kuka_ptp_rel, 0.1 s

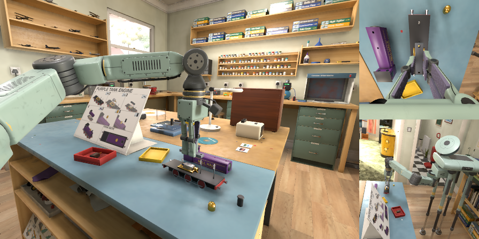R joints -48 110 80 103 68 95 37, 697 -57 103, 0 0 -100, -100 7 0, 17. Torso joints 539. Base. Camera 258 -315 294, 80 56 -20, 57 -82 2

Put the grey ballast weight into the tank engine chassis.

PTP_REL {A1 0.00, A2 -0.11, A3 0.13, A4 0.07, A5 0.13, A6 -0.12, A7 -0.02}
GRIP(0.1)
